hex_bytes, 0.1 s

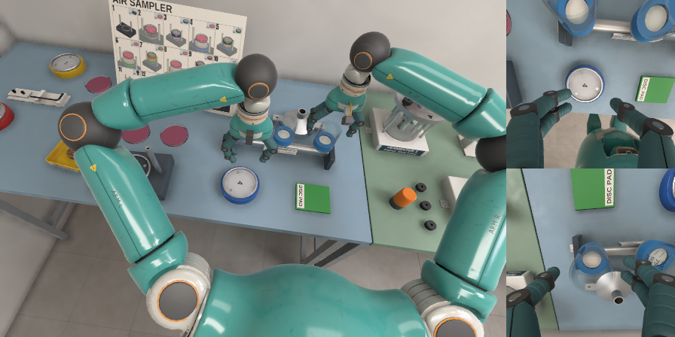R 249 519 444, 1 100 0, -99 1 12, 91, tips 0 -54 146, 12 55 147, -12 53 147. L 23 512 344, 0 100 0, 100 0 -10, 55, tips 0 37 145, 12 -35 147, -12 -35 147. Base. Camera 658, 6 86 51, 100 -7 0

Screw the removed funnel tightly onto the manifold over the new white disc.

84F7E47177FC7FE7863468008008008008008008008008008008008008008008008E8800800800800800800800800800800800800
